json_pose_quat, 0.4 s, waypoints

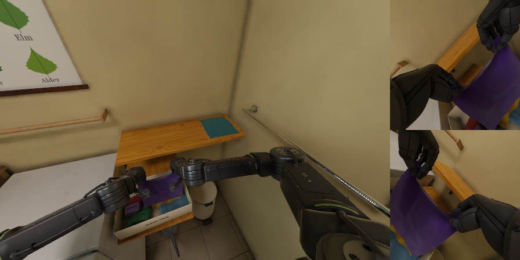R 517 -74 246, 26 7 -96, 93 25 27, 0, tips 14 39 102, 19 48 105, 4 43 106, -10 40 102, -23 42 92. L 521 67 252, 25 -7 -96, -93 25 -26, 0, tips 13 -38 103, 19 -46 106, 4 -43 104, -10 -39 101, -23 -42 92. Base. Head -20 35. Camera 136 -30 751, 76 -28 -58, -34 -94 0
{"right": {"position": [0.517, -0.074, 0.246], "rotation": [0.082, 0.604, 0.786, 0.107], "gripper": 0.000, "thumb": [0.014, 0.039, 0.102], "index": [0.019, 0.048, 0.105], "middle": [0.004, 0.043, 0.106], "ring": [-0.010, 0.040, 0.102], "little": [-0.023, 0.042, 0.092]}, "left": {"position": [0.521, 0.067, 0.252], "rotation": [0.078, -0.605, 0.785, -0.107], "gripper": 0.000, "thumb": [0.013, -0.038, 0.103], "index": [0.019, -0.046, 0.106], "middle": [0.004, -0.043, 0.104], "ring": [-0.010, -0.039, 0.101], "little": [-0.023, -0.042, 0.092]}, "base": [0.000, 0.000, 0.000], "head": [-0.350, 0.619]}

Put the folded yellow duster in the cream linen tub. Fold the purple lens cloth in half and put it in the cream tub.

{"right": {"position": [0.536, -0.074, 0.213], "rotation": [0.076, 0.605, 0.787, 0.096], "thumb": [0.015, 0.053, 0.095], "index": [0.017, 0.039, 0.101], "middle": [0.004, 0.036, 0.102]}, "left": {"position": [0.543, 0.067, 0.221], "rotation": [0.071, -0.606, 0.787, -0.095], "thumb": [0.015, -0.054, 0.095], "index": [0.017, -0.032, 0.100], "middle": [0.004, -0.041, 0.103]}}
